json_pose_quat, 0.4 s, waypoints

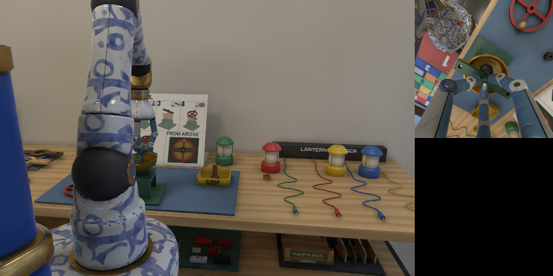R 422 226 168, -8 -3 -100, 89 44 -8, 17, tips 0 -15 146, 15 9 147, -14 8 147. Base. Camera -398 -445 503, 85 45 -28, 47 -88 0
{"arm": {"position": [0.422, 0.226, 0.168], "rotation": [0.026, -0.528, -0.848, 0.034], "gripper": 0.017, "thumb": [0.000, -0.015, 0.146], "index": [0.015, 0.009, 0.147], "middle": [-0.014, 0.008, 0.147]}, "base": [0.000, 0.000, 0.000]}

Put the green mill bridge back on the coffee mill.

{"arm": {"position": [0.422, 0.225, 0.160], "gripper": 0.002, "thumb": [0.000, -0.014, 0.145], "index": [0.009, 0.007, 0.145], "middle": [-0.008, 0.007, 0.145]}}
